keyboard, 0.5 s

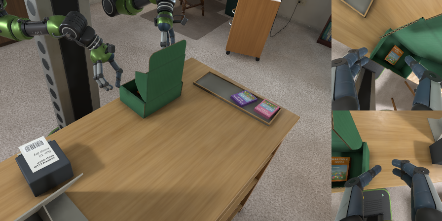R -139 614 771, 38 73 -57, -67 -20 -71, 23, tips 0 -21 145, 12 19 146, -12 20 146. L 58 561 942, 17 96 -23, -22 -19 -96, 83, tips 0 50 145, 12 -50 146, -12 -49 147. Base. Camera 746, 6 68 73, 100 -9 0

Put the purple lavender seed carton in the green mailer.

L> d80 r6 w14 k6 q13 j8 x1
